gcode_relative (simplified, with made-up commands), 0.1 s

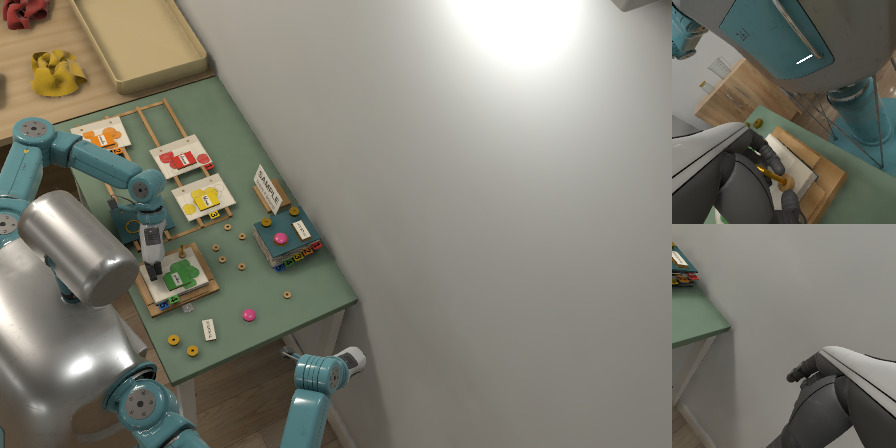R 468 -413 175, 0 0 -100, 100 -9 0, 72, tips 15 -12 123, 16 106 124, 6 44 74. L 379 130 25, 0 0 -100, 49 87 0, 12, tips 17 -28 106, 18 -66 108, 6 -43 70. Base. Camera -115 -720 1665, 47 33 -82, 70 -70 12

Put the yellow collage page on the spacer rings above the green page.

T1 G91 G1 X0.0 Y0.0 Z0.0 A0.0 B0.0 C0.0 S71.5
T2 G91 G1 X1.0 Y0.5 Z8.5 A0.0 B0.0 C0.0 S14.0
T2 M100 (thumb) -0.5 2.4 0.0
T2 M100 (index) -0.5 -3.1 0.0
T2 M100 (middle) 0.0 0.0 1.0
